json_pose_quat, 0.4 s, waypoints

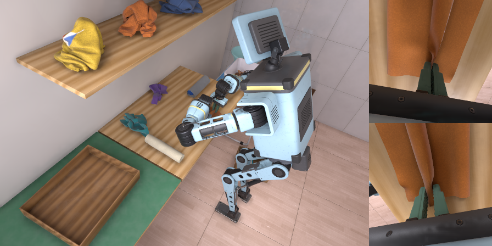R 382 -65 21, 7 0 -100, 100 -3 7, 12. L 386 138 21, 6 1 -100, -100 3 -6, 2. Base. Camera -97 1198 1149, 35 -63 -69, -82 -57 10
{"right": {"position": [0.382, -0.065, 0.021], "rotation": [0.024, 0.719, 0.695, 0.023], "gripper": 0.012}, "left": {"position": [0.386, 0.138, 0.021], "rotation": [0.023, -0.695, 0.719, -0.017], "gripper": 0.002}, "base": [0.000, 0.000, 0.000]}

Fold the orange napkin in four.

{"right": {"position": [0.380, -0.065, 0.020], "rotation": [0.011, 0.719, 0.695, 0.012], "gripper": 0.027}, "left": {"position": [0.380, 0.138, 0.020], "rotation": [0.013, -0.695, 0.719, -0.006], "gripper": 0.019}}
